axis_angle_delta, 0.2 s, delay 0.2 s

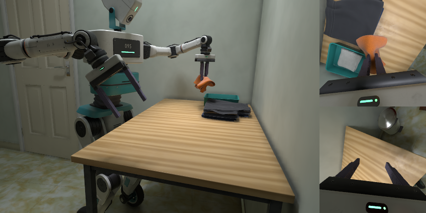R 493 -344 960, 47 30 -83, -70 -44 -56, 100. L 367 509 987, 0 -1 -100, -65 -76 1, 17. Base. Camera 997 -857 1120, -58 79 -22, 80 59 2

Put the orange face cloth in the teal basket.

right position: 0.0 0.0 0.0
left position: 0.7 7.5 -0.1; rotation: 0.04 -0.03 -1.00 13.6; gripper: 1.0
base: 0.0 0.0 0.0
